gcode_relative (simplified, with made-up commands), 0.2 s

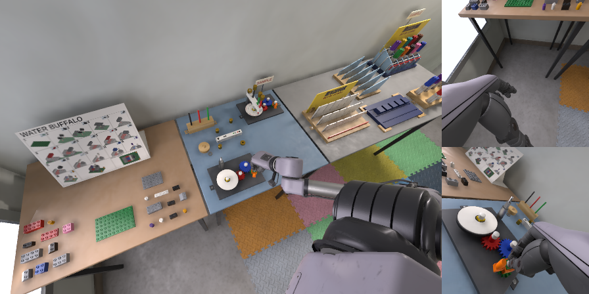R 276 -423 63, 7 -1 -100, 99 -13 7, 0, tips 14 42 124, 21 50 125, 5 44 121, -11 40 63, -27 37 56. L 76 286 51, -41 -35 -84, -86 -17 49, 96, tips 15 12 123, 26 -105 124, 5 -106 125, -16 -106 122, -40 -102 103. Base. Head -53 60. Camera 200 -54 857, 30 -40 -87, -80 -60 0

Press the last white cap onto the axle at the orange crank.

T1 G91 G1 X0.0 Y0.7 Z14.5 A0.0 B0.0 C0.0 S0.5
T1 M100 (ring) 0.0 0.0 -1.0
T1 M100 (little) 0.0 0.0 -1.6
